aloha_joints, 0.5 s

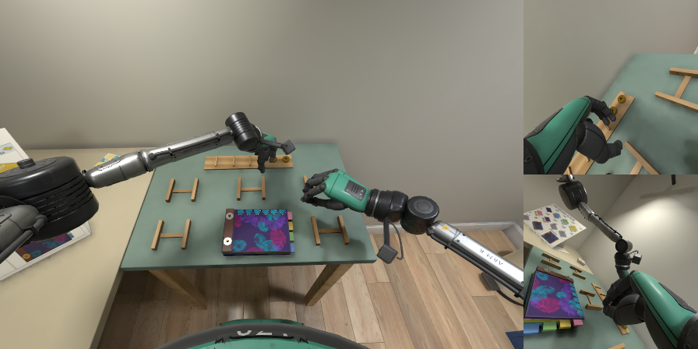R joints -5 56 -22 116 -57 24 98, 400 -113 110, 34 54 -77, 40 66 64, 0, tips 15 41 124, 22 51 125, 4 50 125, -13 51 122, -27 53 109. L joints 64 21 -80 79 41 -55 42, 560 -13 60, -2 0 -100, -92 40 2, 36, tips 15 -22 124, 24 -72 125, 6 -73 125, -10 -40 65, -21 -39 58. Torso joints 333. Base. Head 0 48. Camera 98 0 565, 64 0 -77, 0 -100 0
[1.118, 0.369, -1.402, 1.377, 0.721, -0.955, 0.736, 0.38, 0.015, -0.022, 0.124, 0.024, -0.072, 0.125, 0.006, -0.073, 0.125, -0.010, -0.040, 0.065, -0.021, -0.039, 0.058, -0.088, 0.982, -0.389, 2.026, -0.993, 0.423, 1.707, 0.00, 0.015, 0.041, 0.124, 0.022, 0.051, 0.125, 0.004, 0.050, 0.125, -0.013, 0.051, 0.122, -0.027, 0.053, 0.109, 0.333, 0.000, 0.000, 0.000, -0.002, 0.834]

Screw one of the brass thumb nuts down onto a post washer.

[1.160, 0.101, -1.371, 0.941, 0.698, -0.899, 0.715, 0.40, 0.015, -0.021, 0.124, 0.024, -0.074, 0.125, 0.007, -0.073, 0.125, -0.010, -0.040, 0.066, -0.021, -0.039, 0.059, -0.088, 0.982, -0.391, 2.027, -0.994, 0.421, 1.708, 0.00, 0.016, 0.045, 0.123, 0.021, 0.047, 0.124, 0.004, 0.049, 0.125, -0.013, 0.051, 0.122, -0.027, 0.053, 0.109, 0.333, 0.000, 0.000, 0.000, -0.005, 0.833]
